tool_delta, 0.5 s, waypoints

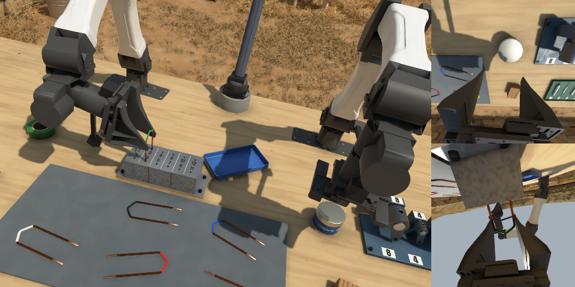R -79 462 548, 95 24 -18, 19 -1 98, 43. L 301 449 421, -3 100 -3, 92 1 -39, 75. Camera 562, 9 63 77, 99 -14 0

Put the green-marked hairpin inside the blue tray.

R444500490499506498495
